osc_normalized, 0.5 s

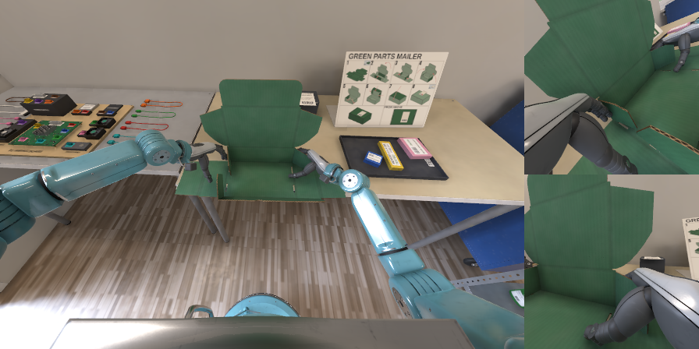R 590 -114 821, 21 74 -65, 96 -2 29, 69, tips 25 5 124, 21 90 125, 4 89 125. L 559 158 846, -1 -25 -97, -91 40 -9, 89, tips 15 5 125, 19 -98 125, 4 -98 125. Base. Head 0 52. Camera 158 1 1317, 62 0 -79, 0 -100 0

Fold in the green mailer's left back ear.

[0.000, -0.004, -0.003, 0.000, 0.000, 0.000, -0.38, 0.000, 0.000, 0.000, 0.000, 0.000, 0.000, 0.000, 0.000, 0.000, 0.068, -0.440, -0.040, 0.107, -0.207, 0.342, -0.85, 0.000, 0.000, 0.000, 0.006, 0.001, 0.006, 0.000, 0.000, 0.000, 0.000, 0.000, 0.000, 0.000, 0.000]
